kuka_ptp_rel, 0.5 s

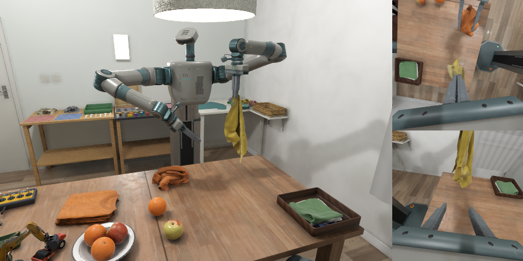R joints 96 51 -118 113 129 -30 -61, 540 -109 252, 0 74 -67, 100 0 0, 69. L joints 114 31 -92 106 112 -94 6, 541 115 477, 0 0 -100, -94 -34 0, 2. Torso joints 783. Base. Camera 1727 -477 712, -91 28 -32, 30 96 0

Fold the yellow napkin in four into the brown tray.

R: PTP_REL {A1 -0.21, A2 -0.60, A3 -0.40, A4 -0.05, A5 -0.18, A6 0.79, A7 0.15}
L: PTP_REL {A1 -0.25, A2 0.07, A3 -0.14, A4 0.26, A5 -0.28, A6 0.26, A7 0.11}
L: GRIP(0.0)
SET_torso({t1 3.3})
